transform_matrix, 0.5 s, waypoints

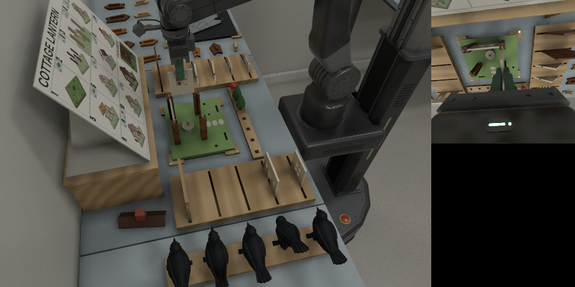R 530 -8 183, 0 0 -100, 2 -100 0, 4. Base. Camera 569 724 763, -11 -62 -77, -98 20 -2
matrix: 1.000 0.017 0.003 0.530 0.017 -1.000 0.003 -0.008 0.003 -0.003 -1.000 0.183; gripper: 0.004
base: 0.000 0.000 0.000

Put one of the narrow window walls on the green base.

matrix: 1.000 0.017 0.002 0.530 0.017 -1.000 0.003 -0.008 0.002 -0.003 -1.000 0.155; gripper: 0.000
